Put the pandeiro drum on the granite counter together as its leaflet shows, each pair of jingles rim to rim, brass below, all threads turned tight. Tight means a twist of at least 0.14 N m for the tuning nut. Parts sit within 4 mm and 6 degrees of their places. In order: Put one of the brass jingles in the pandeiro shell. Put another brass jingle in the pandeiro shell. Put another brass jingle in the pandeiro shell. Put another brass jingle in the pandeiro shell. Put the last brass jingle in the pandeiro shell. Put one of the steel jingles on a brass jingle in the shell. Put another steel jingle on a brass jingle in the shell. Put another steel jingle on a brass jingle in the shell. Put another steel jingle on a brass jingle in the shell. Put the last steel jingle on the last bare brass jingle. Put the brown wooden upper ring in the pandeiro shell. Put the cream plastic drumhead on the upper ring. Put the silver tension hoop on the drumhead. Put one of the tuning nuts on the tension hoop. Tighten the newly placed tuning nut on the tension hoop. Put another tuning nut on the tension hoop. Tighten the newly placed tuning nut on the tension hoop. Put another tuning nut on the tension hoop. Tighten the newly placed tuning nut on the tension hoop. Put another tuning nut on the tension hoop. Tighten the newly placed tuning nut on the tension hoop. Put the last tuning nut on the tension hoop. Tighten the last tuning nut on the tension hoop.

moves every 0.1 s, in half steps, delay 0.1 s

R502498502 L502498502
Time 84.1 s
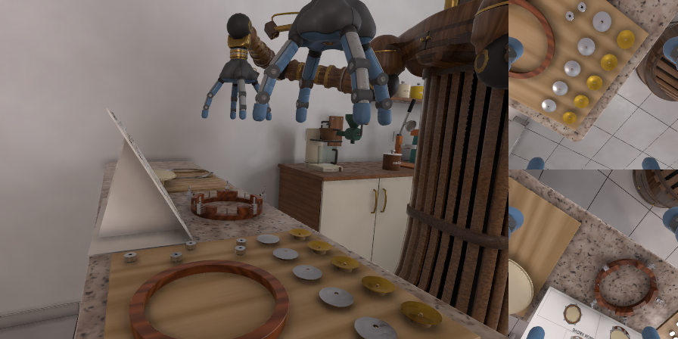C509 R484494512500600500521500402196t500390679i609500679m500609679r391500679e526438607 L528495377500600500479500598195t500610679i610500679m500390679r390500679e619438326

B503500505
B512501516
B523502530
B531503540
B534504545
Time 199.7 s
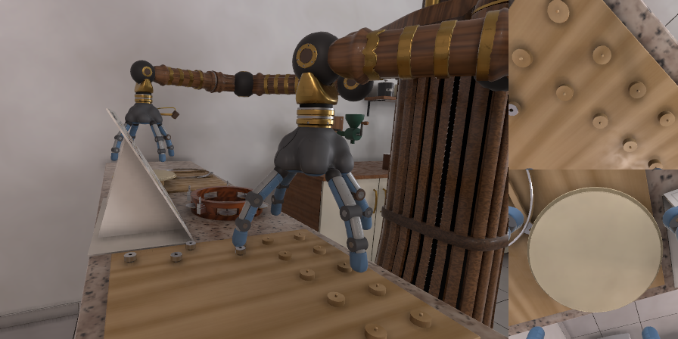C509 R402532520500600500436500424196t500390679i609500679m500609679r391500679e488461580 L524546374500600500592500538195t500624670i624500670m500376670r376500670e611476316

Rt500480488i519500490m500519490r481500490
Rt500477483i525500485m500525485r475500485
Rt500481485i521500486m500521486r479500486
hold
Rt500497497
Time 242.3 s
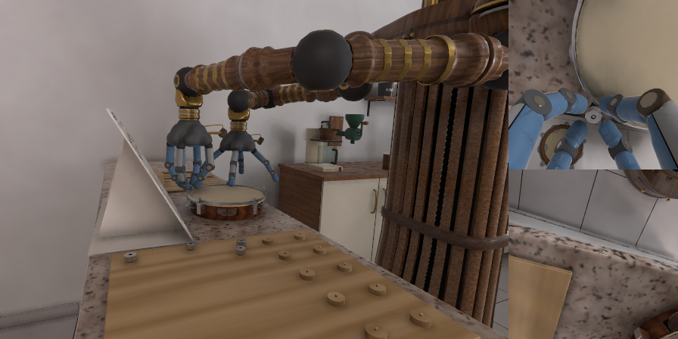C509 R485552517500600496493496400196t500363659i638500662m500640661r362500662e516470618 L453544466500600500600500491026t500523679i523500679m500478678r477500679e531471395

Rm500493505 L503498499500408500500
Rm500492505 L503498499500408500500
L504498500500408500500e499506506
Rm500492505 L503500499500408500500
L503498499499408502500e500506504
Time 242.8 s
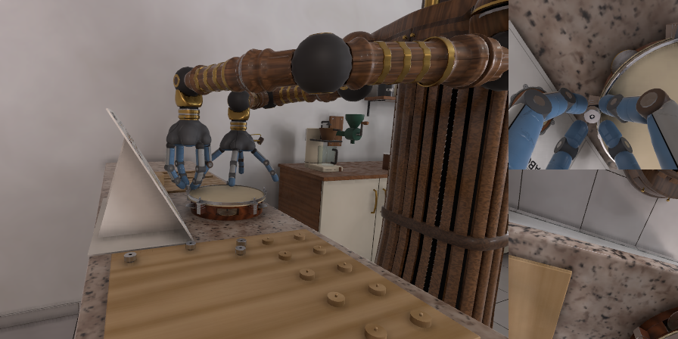C509 R485552517500600496493496400196t500363659i638500662m500638661r362500662e516470618 L453544466500600500569500572026t500523679i523500679m500478678r477500679e531472395

L503498499499408502500
L503496499500408500500e500504504
L503498499500408500500
L503498499500410500500e500504504
L503500499500410500500
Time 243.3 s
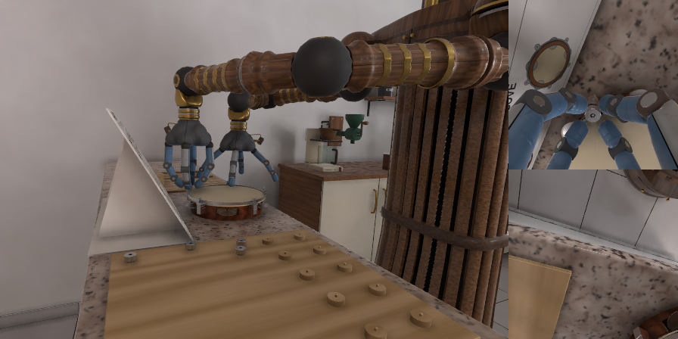C509 R485552517500600496493496400196t500363659i638500662m500638661r362500662e516470618 L453544466500600500487500599026t500523679i523500679m500478678r477500679e531474395

L503498499500432500500
L504498500500472500500
L503498499
L503500499499500502500
hold
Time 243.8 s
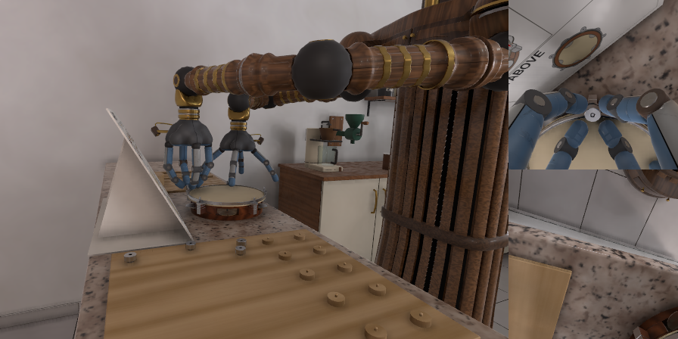C509 R485552517500600496493496400196t500363659i638500662m500638661r362500662e516470618 L453544466500600500450500586026t500523679i523500679m500478678r477500679e531475395

L503498499t500499500
L501498498t500495500i495500500m500504500r505500500
L501502498t500495500
L503502499500512500500t500495500i495500500m500504500r505500500
L503500499500532500500t500497500i496500500m500505500r504500500e497494507
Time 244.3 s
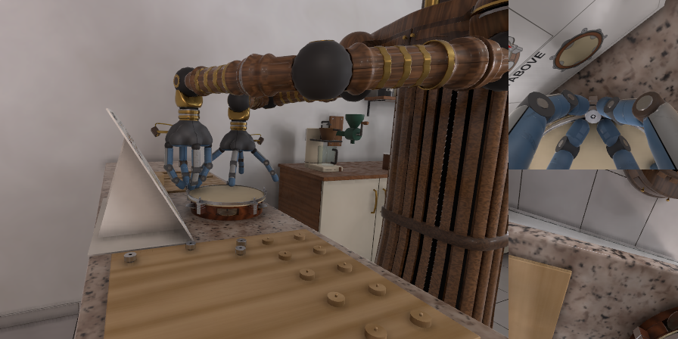C509 R485552517500600496493496400196t500363659i638500662m500638661r362500662e516470618 L453545466500600500451500587019t500519679i519500679m500480679r481500679e531475395

L503498499500556500500t500497498i496500498m500504498r504500498
L503498499500576500500t500494496i491500495m500508495r509500495
L503500499500588500500t500493495i489500493m500510493r511499493e500496504
L503498499500590500500t500493496m501510494
L503496499500590500500t500493496r511499494e497492507
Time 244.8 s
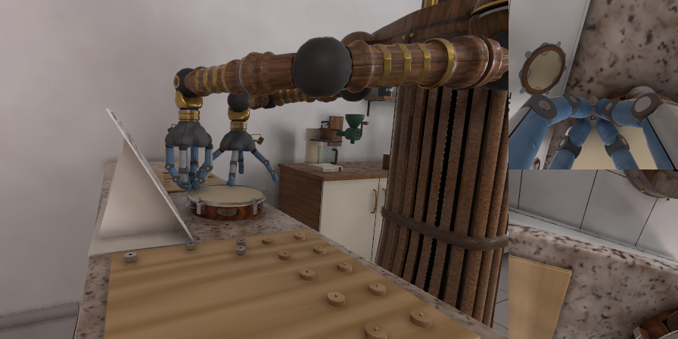C509 R485552517500600496493496400196t500363659i638500662m500638661r362500662e516470618 L453545466500600499515501599014t500516678i517500678m499483677r483501678e531474395

L503496499502592501500i490501494
L503496499502592501500
L503496499500592500500e496492509
L503496499500590500500
L503496499500590500500
